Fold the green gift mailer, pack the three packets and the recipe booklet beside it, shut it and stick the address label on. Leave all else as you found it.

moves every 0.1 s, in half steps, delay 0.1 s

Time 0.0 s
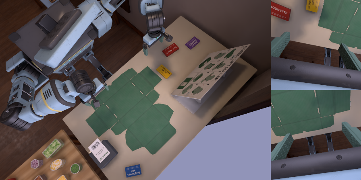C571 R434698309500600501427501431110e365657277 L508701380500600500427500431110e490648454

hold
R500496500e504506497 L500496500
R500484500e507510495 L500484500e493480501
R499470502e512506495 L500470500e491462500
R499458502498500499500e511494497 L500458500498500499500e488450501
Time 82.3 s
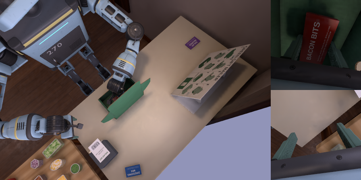C571 R393730269500600501521501402090e317668269 L454758324500600500433501574056e482687394

R456500419e467488503 L499504502500500500516
R456500419e471486503
R458498424 L500496500
R475498453 L502462501e512474499
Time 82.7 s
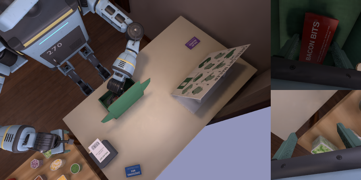C571 R383730251500600501521501402090e310666270 L454758324501600499433501574072e482687394

L502428505
L503414511
L504418518
R500500500 L503428533
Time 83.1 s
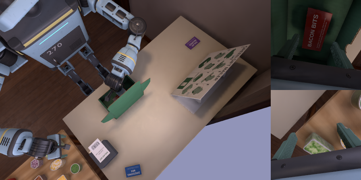C571 R381730247500600500521500402090e308666270 L455743326501600499433501574072e486680396

L505438547
L508448563
L508458567
L505476543
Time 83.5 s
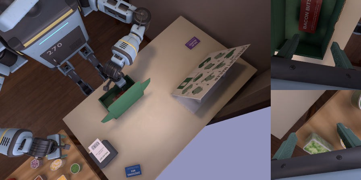C571 R381730247500600500521500402090e308666270 L456730337501600499433501574072e492674404

L502492514
hold
hold
hold
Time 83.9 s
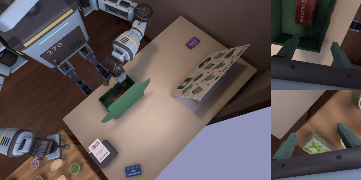C571 R381730247500600500521500402090e308666270 L456728341500600499433501574072e494672409

hold
R500498500
R500498500
hold
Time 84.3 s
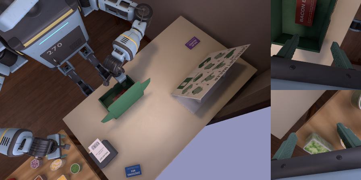C571 R381730247500600500521500402090e308666270 L456728341500600500433501574072e494672409

hold
B501500504
B505499514
R502500501 B511498527
B516498541
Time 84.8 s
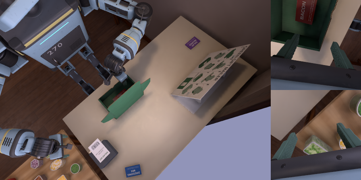C571 R386730247500600500524500403090e311665268 L458728343501600499431501572072e494672410

B521498552
B525497562
B527497568
B528497571
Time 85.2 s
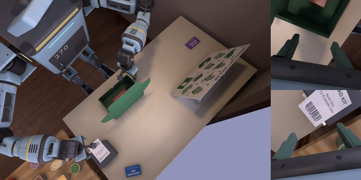C571 R418730245500600500540500408090e337665255 L473728351501600500419501559072e497672423

B528497571
B527497569
B525497563
B521497554
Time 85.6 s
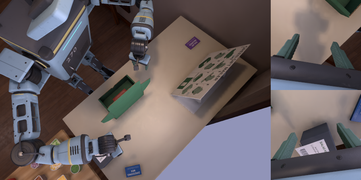C571 R459730251500600500559501419090e378665243 L490728366501600500409501541072e497672442

B517498543
B512499530
B506499516
hold
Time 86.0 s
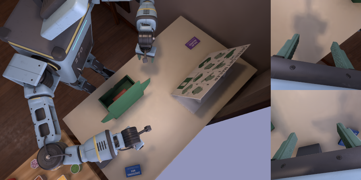C571 R480730258500600500568501426090e404665240 L497728376500600500405500530072e495672453

hold
hold
hold
hold
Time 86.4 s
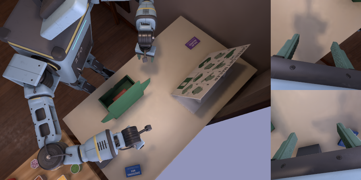C571 R480730258500600500568500427090e405665240 L497728376501600500404501529072e495672454

R491514466500512500500
R480526429500524500500
R474530415500528500500
R475530417500528500500
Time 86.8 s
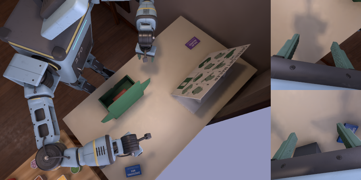C571 R477734248500600500559501419090e403666239 L497728376501600500404501529072e495672454

R479530419498526499500
R478532421498526499500
R477530418500528500500
R475530417500528500500e498502499
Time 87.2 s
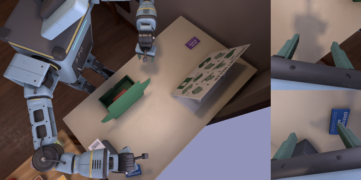C571 R473741230500600500541500409090e398668238 L497728376501600500404501529072e495672454

R477530418498528499500
R480528425498526499500
R487518455499514502500
hold
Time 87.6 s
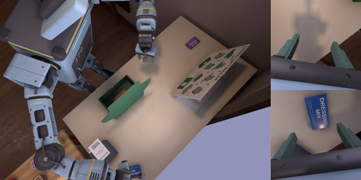C571 R468747213500600501522501402090e398670238 L497728376501600500404501529072e495672454

R500498500498500499500
hold
hold
hold
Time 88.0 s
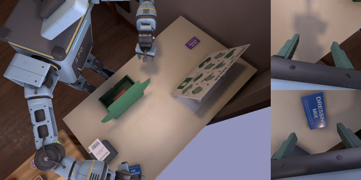C571 R468747213500600500522500402090e398670238 L497728376501600500404501529072e495672454

hold
hold
R499500497
hold
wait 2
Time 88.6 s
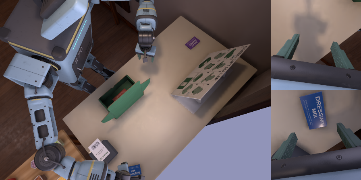C571 R468747212500600500522500402090e398670238 L497728376501600500404501529072e495672454

R518528500500500500496
R533556501500500500495
R530568502
R521560499
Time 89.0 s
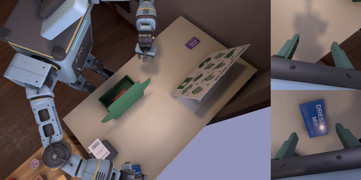C571 R472755212500600500522500402085e404674240 L497728376501600500404501529072e495672454

R509542500
R502522501
hold
hold
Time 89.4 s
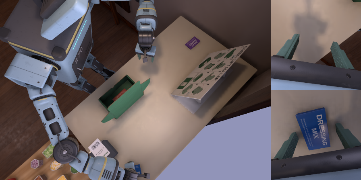C571 R474763212500600500522500402085e410679244 L497728376501600500404501529072e495672454

R500500500500500500460
R500500500500500500460
R500500500500500500465
hold
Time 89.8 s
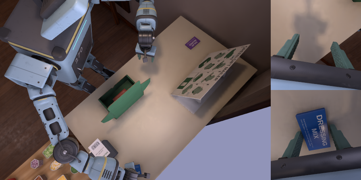C571 R474763212500600500522500402054e410679244 L497728376501600500404501529072e495672454

hold
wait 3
R500464504
R503430513
R505428534e474458480
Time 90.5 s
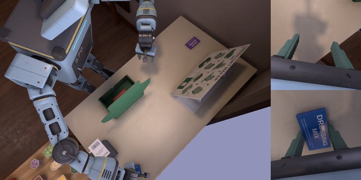C571 R474760213500600500522500402053e408678243 L497728376500600500404500529072e495672454

R508444558
R512452569
R512456573
R511456575
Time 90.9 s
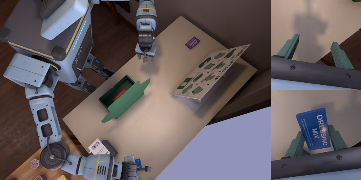C571 R476746224500600499522499402053e403670239 L497728376500600500404501529072e495672454

R512456578
R512456578
R513460572
R508474545e506490501
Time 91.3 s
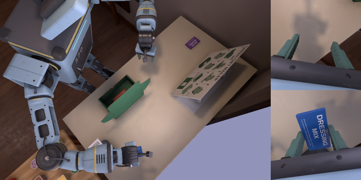C571 R478738239500600499522499402053e402668239 L497728376501600500404501529072e495672454

Re503490499
hold
hold
B499500499
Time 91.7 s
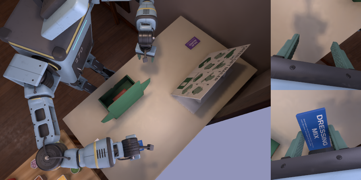C571 R479733246499600500522500402053e403666239 L497728376500600500404500529072e495673454

B498503493
B496507481
B493512468
B491517456
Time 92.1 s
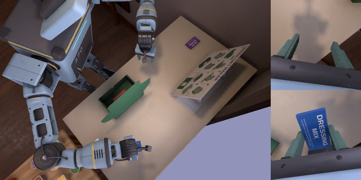C571 R475733245500600500519500402053e399666240 L496728374501600500405501532072e496673453

B489522446
B487525437
B485527431
B485528428
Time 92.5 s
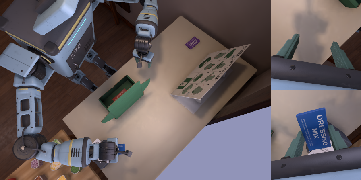C571 R450733243500600500503500400053e374666250 L492728367500600500412500547072e504673444

B485529426
B486528428
B486527431
B487525437
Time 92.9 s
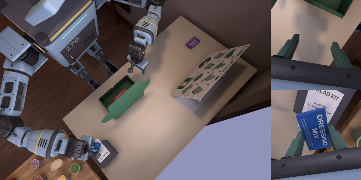C571 R415733247500600500481500402053e343666270 L484728358500600500424501565072e513673430

R500500500500502500500 B489521445
B491517456
B493512467
B496507480
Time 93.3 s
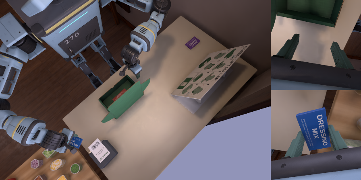C571 R390733255500600500464500407053e322666290 L477728353500600500437501577072e518673419

hold
hold
hold
hold
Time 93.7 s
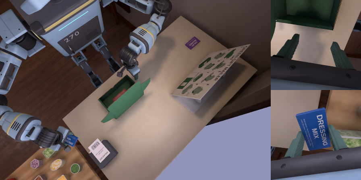C571 R385733257500600500460500408053e319666294 L475728352500600499439501580072e519673416

hold
R526502533500472500500 L536506525
R555506564500442500500 L573512551500498500503
R566506577500432500500 L588514561
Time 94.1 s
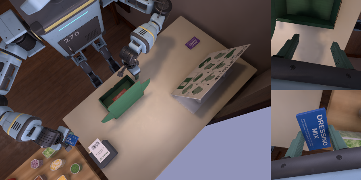C571 R387733259500600500468500405053e319666294 L478729353500600500439501579072e520673419

R563504578502434501500 L588514561
R560506576502434501500e539504491 L584514559
R561508574502434501500e543502491 L582514558501498498503
R564506573501438498500e549506492 L584514559
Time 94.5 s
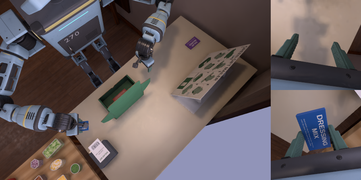C571 R401735276499600500519500402053e326668292 L497732367500600500439500579075e526672439

R565504574501446498500e554508492 L586514560
R567502571500460500500e562508494 L586514560500498500500
R569502567500472500500e570510495 L584514559500498500503
R571502568501482498500e572510499 L584514559
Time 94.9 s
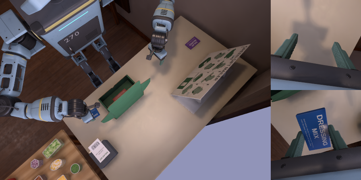C571 R415736293500600500557500418053e339669291 L515735380500600500437500578078e527670456

R572502566501490498500e577510504 L584514559501498498500
R573498564500494500500 L584512559
R573500564500496500500 L583514561501498498503
R573502564500496500500 L584514559
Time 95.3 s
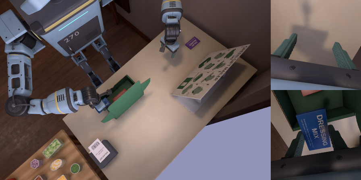C571 R431736307500600500565500424053e356671292 L534738393500600500437500577081e525668469

R573502564500496500500 L585512557
R572508566e581506526 L584514559500498500500
R565512562501498498500 L585514562500498500503
R539508538 L584514559e497494510
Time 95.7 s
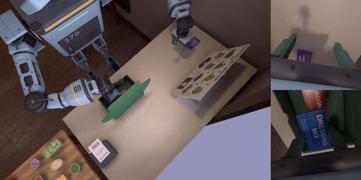C571 R447737322500600500567500425053e374674297 L553741406500600500436500577084e524667476

L582514558501498498500e499494502
R500500500 L582512558
L582514558501498498503
L584514559
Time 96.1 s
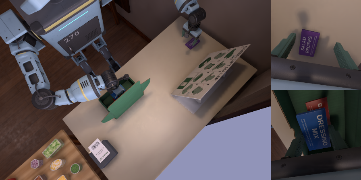C571 R452738327500600500567500426053e380675299 L571744419500600500435500576087e523667476

L579512556
L547508535
hold
L500500500
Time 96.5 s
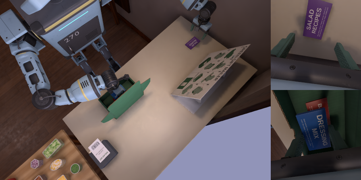C571 R452738327500600500567500426053e380675299 L587747430499600500434500575090e524670471

L500500500
hold
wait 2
L501498498
hold
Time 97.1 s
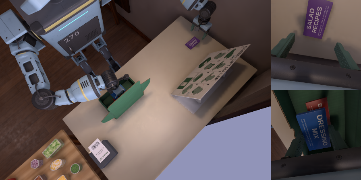C571 R452738327500600500567500426053e380675299 L587747430500600500434500575090e524670471

L499500497
hold
hold
hold
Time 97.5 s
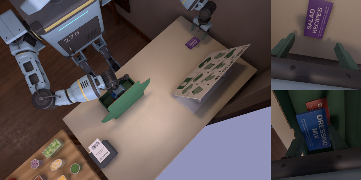C571 R452738327500600500567500426053e380675299 L587747430500600500434500575090e524670471

R506530496 L487528482500502500496
R513558493499498502500 L474556467500502500495
R514570491 L475570469500502500500
R514564491498498499500 L487562482500502500500
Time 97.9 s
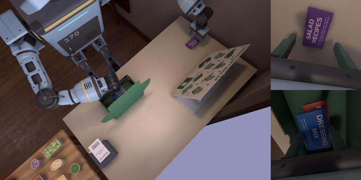C571 R453746326499600500568501427053e381678301 L583755425500600500435500576085e524672469

R506542496 L492544494
R503514499 L498522499500500500460
R500504500 L500508500500500500460
R500506500500500500516 L500502500500500500469
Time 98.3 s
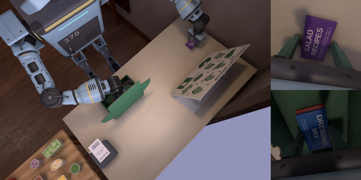C571 R455753325500600500568500427053e383683303 L582763424500600500436500577063e524677465

hold
hold
L500500500
R497492501
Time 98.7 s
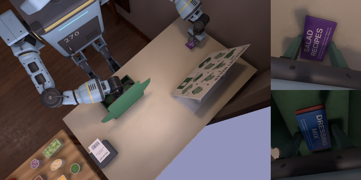C571 R455754325500600500568500427069e383683303 L582763424500600500436500577057e524677465

R496458500
R491422495500500500504e489456478
R479414485e475450474 Le503492499
R466424474502500501508e463458472
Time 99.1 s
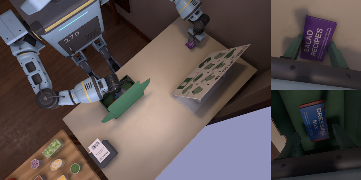C571 R453743324500600499568499427073e381678301 L582763424500600500436500577057e524677465

R454440458
R441454445500500500508
R435460439500500500500
R434462437502500501508
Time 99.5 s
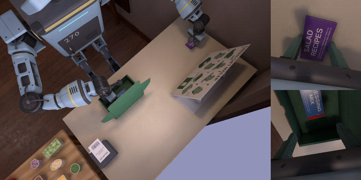C571 R442730314501600500568499427089e370671294 L582763424500600500436500577057e524676465

R434464437
R433462438499500502508e425472488
R433462438e428470492
R436462436500500500505
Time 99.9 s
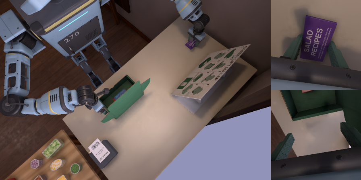C571 R427721300500600500569499427105e353665290 L582763424500600500436500577057e524676465

R446460434
R463452432
R487446430
R503446432
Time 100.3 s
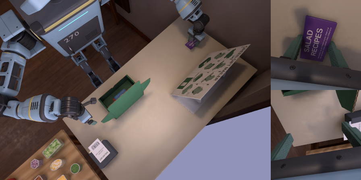C571 R417712285501600500569500427110e340661290 L582763424500600500436500577057e524676465

R507466456
hold
R500500500499502502500
R500500500
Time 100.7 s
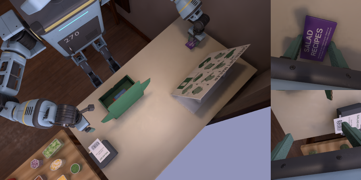C571 R418706278500600500568500427110e342658290 L582763424500600500436500577057e524676465

R500500500500500500500
hold
L498494499
L494462495
L484432487
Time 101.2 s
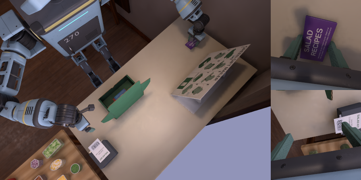C571 R418706278500600500568500427110e342657290 L582763424500600500436500577057e524676465

L457440469
L430466448
L418482440499500502500
R501500498 L417484439
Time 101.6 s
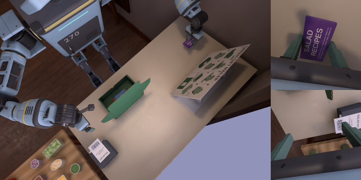C571 R418706278500600500568500427110e342657290 L573751417501600500436500577057e524670472

L415484438e502492496
L415484438e505494487
L417484439499498502500e505498482
L415486438
